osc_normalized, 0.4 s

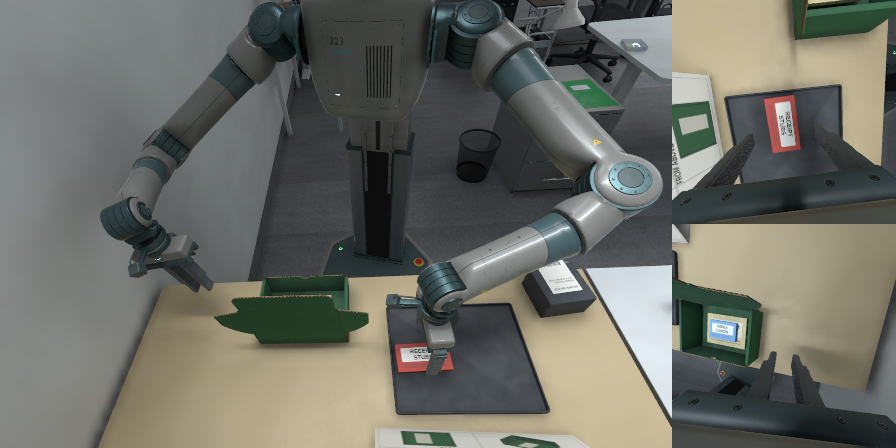R 604 -318 179, -5 20 -98, 24 -95 -20, 28. L 582 245 89, 0 0 -100, -95 -31 0, 110. Base. Camera 924 197 883, -62 -25 -74, -28 96 -9

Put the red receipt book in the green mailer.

[0.000, 0.000, 0.000, 0.000, 0.000, 0.000, 0.56, 0.002, 0.005, -0.146, 0.000, 0.000, 0.000, -0.33, 0.000, 0.000, 0.000]
